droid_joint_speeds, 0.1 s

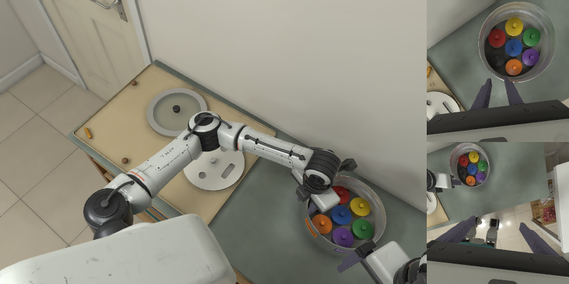R joints 119 31 -79 88 -64 115 -114, 416 -145 1155, 0 0 -100, 0 -100 0, 128. L joints 82 25 -74 87 76 -100 61, 529 113 913, 10 2 -99, 4 -100 -1, 36. Torso joints 316. Base. Camera 155 -80 1808, 22 48 -85, 89 -46 -3

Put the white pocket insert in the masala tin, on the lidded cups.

[0.00, 0.01, 0.00, 0.00, 0.00, 0.00, -0.01, 0.00, -0.20, 0.63, 0.11, 0.61, 0.00, -0.10, 0.66, 0.72, 0.000, 0.000, 0.000, 0.00]
